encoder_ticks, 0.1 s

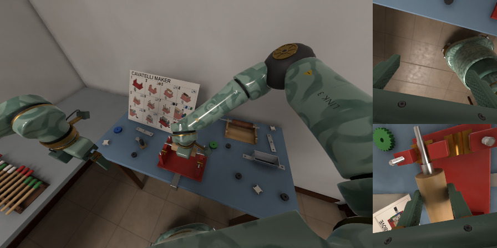R joints 107 12 -129 110 -127 74 -157, 427 -83 88, 22 -14 -96, -83 49 -26, 41. L joints 122 58 -126 126 -111 83 10, 392 260 193, 1 -1 -100, -50 -87 1, 110. Torso joints 331. Base. Camera 146 -15 586, 66 -13 -74, -19 -98 0
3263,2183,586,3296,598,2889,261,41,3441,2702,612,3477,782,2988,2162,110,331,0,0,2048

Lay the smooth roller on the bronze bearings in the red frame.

3257,2179,584,3291,596,2888,263,56,3419,2744,632,3477,756,3016,2156,110,334,0,0,2048
